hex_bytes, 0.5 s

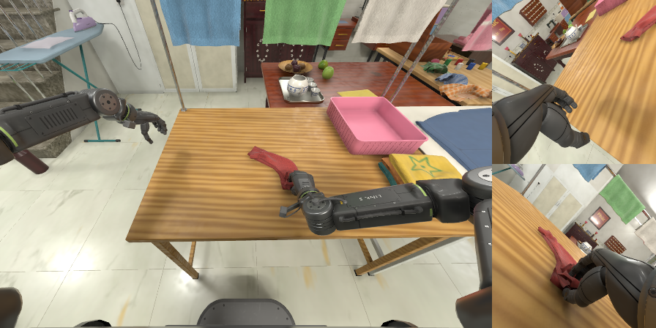R 160 508 358, 0 89 46, -1 -46 89, 19, tips 13 23 104, 18 54 105, 3 56 105, -10 56 102, -23 60 92. L -319 414 505, 0 100 0, -50 0 -87, 46, tips 12 -10 105, 18 -69 105, 3 -69 105, -11 -69 102, -23 -71 92. Base. Head 0 48. Camera 1306, 0 75 67, 100 0 0

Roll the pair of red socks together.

7F98268236C07FF7FFF297FD87080C80079580A7FA7A080280079F8017FD7928018008008008008008006D9800800800800800800800800800800800800800800800800800800800800
